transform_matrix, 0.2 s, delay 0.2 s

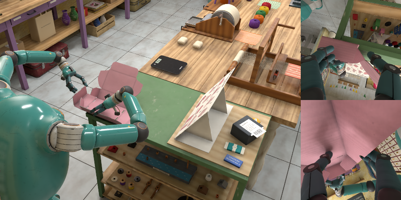R 437 2 890, -35 66 -66, -92 -14 36, 68, tips 0 -56 148, 12 24 147, -12 34 146. L 536 223 904, -9 -81 -58, 98 5 -22, 81, tips 0 50 146, 12 -49 147, -12 -48 146. Base. Camera -493 -967 2057, 65 42 -63, 56 -83 2
right matrix: -0.146 -0.924 -0.354 0.437 -0.737 -0.137 0.662 0.002 -0.660 0.357 -0.661 0.890; gripper: 0.068; thumb: 0.000 -0.056 0.148; index: 0.012 0.024 0.147; middle: -0.012 0.034 0.146
left matrix: -0.201 0.975 -0.090 0.536 0.587 0.047 -0.808 0.223 -0.784 -0.215 -0.582 0.904; gripper: 0.081; thumb: 0.000 0.050 0.146; index: 0.012 -0.049 0.147; middle: -0.012 -0.048 0.146
base: 0.000 0.000 0.000

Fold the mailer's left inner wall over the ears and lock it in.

right matrix: -0.198 -0.898 -0.394 0.433 -0.764 -0.110 0.636 -0.004 -0.614 0.426 -0.664 0.873; gripper: 0.070; thumb: 0.000 -0.058 0.148
left matrix: -0.148 0.987 -0.061 0.540 0.597 0.040 -0.801 0.223 -0.789 -0.155 -0.595 0.880; thumb: 0.000 0.049 0.145
